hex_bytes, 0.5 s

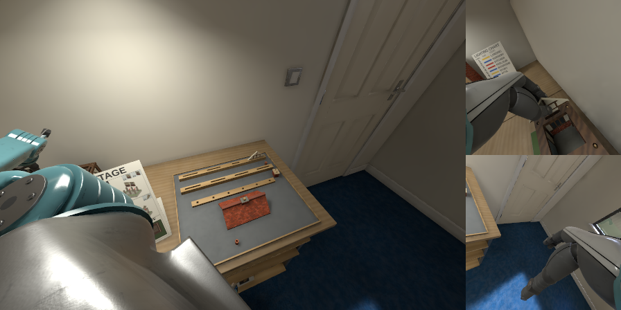R 407 309 59, 0 100 0, 68 0 73, 96, tips 15 -12 123, 21 106 124, 4 106 125. L -752 452 405, -21 94 27, 94 11 33, 1, tips 15 -39 124, 21 -55 125, 3 -55 125. Base. Head 43 41. Camera 618, 0 66 75, 100 0 0

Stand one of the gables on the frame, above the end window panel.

8008008008008008000008008008008008008008008008007EE81788E7E980E7D7FFF800800800800800800800800800800800800800800
